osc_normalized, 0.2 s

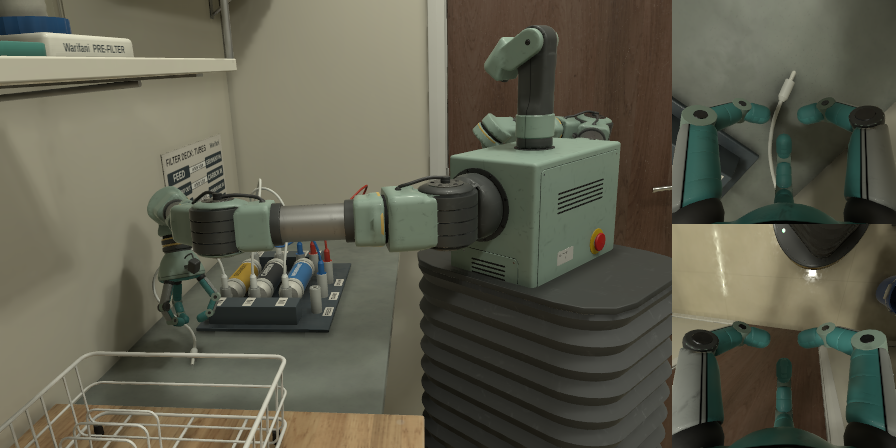R 274 -311 141, -24 -5 -97, 93 25 -25, 33, tips 0 -24 133, 21 13 133, -21 12 132. L 489 489 66, -30 11 -95, -39 89 22, 33, tips 0 24 132, 21 -12 133, -21 -12 133. Base. Camera -537 898 552, 76 -59 -27, -63 -77 -6

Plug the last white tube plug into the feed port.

[0.000, 0.000, 0.000, 0.000, 0.000, 0.000, 0.54, 0.000, 0.000, 0.000, 0.000, 0.000, 0.000, 0.000, 0.000, 0.000, -0.050, 0.016, -0.018, 0.110, 0.050, 0.186, 0.54, 0.000, 0.000, 0.000, 0.000, 0.000, 0.000, 0.000, 0.000, 0.000, 0.000, 0.000, 0.000]
